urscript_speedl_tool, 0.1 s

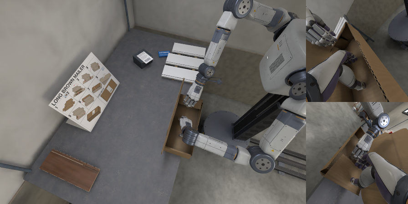R 235 873 515, -21 97 9, -32 2 -95, 41, tips 15 19 124, 21 76 125, 4 75 125, -12 75 122, -28 77 110. L 184 965 367, -25 96 10, -33 2 -95, 81, tips 14 1 124, 20 -94 125, 4 -94 125, -13 -95 121, -27 -94 107. Base. Camera 982, 0 86 50, 100 0 0

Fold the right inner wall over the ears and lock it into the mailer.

speedl(in_tool([-0.002, -0.015, 0.004, -0.06, 0.00, 0.01]), a=5) # right
rq_move(118) # right
set_thumb([0.000, -0.013, 0.000]) # right
set_index([-0.001, 0.020, 0.000]) # right
set_middle([0.000, 0.015, 0.000]) # right
set_ring([0.000, 0.014, 0.000]) # right
set_little([0.000, 0.018, 0.000]) # right
speedl(in_tool([0.000, 0.000, 0.000, 0.00, 0.00, 0.00]), a=5) # left
rq_move(46) # left
set_thumb([0.000, 0.000, 0.000]) # left
set_index([0.000, 0.000, 0.000]) # left
set_middle([0.000, 0.000, 0.000]) # left
set_ring([0.000, 0.000, 0.000]) # left
set_little([0.000, 0.000, 0.000]) # left
set_base([0.000, 0.000, 0.00])
